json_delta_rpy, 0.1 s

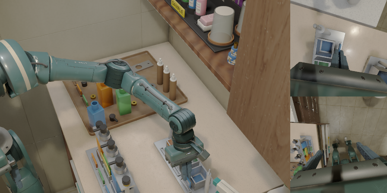R 416 -9 353, 0 0 -100, 0 -100 0, 110. L 500 506 66, 20 -5 -98, -25 -97 0, 4. Base. Camera 989 -34 1063, -58 46 -67, 63 78 -2

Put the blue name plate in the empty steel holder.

{"left": {"position": {"x": -0.1, "y": 0.0, "z": -2.9}, "grip": 0.00}}
